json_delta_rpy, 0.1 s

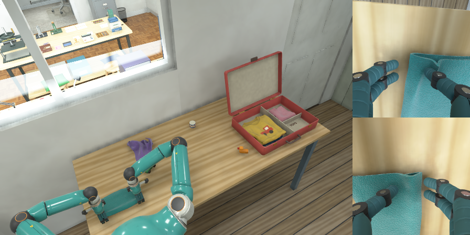R 405 -105 32, 0 0 -100, -100 1 0, 41, tips 0 -30 145, 12 28 146, -12 28 147. L 407 114 28, 0 0 -100, 100 0 0, 41, tips 0 30 146, 12 -28 147, -12 -28 147. Base. Camera -422 -32 1334, 68 -31 -67, -48 -87 -9

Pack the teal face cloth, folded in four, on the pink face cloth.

{"right": {"position": {"x": -0.5, "y": 0.0, "z": 0.0}, "rotation": {"roll": -0.1, "pitch": -0.3, "yaw": 0.1}, "grip": 0.31}, "left": {"grip": 0.32}}
